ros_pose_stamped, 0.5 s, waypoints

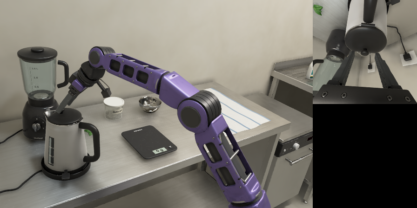R 687 -248 257, 57 -6 -82, 9 100 -1, 53. Camera 233 647 775, 14 -88 -45, -98 -20 9
pose: {position: {x: 0.6874, y: -0.2484, z: 0.2571}, orientation: {x: 0.041, y: 0.953, z: -0.017, w: 0.300}}
gripper: {position: 0.0526}

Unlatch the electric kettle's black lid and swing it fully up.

pose: {position: {x: 0.7019, y: -0.2500, z: 0.2418}, orientation: {x: 0.041, y: 0.954, z: -0.020, w: 0.297}}
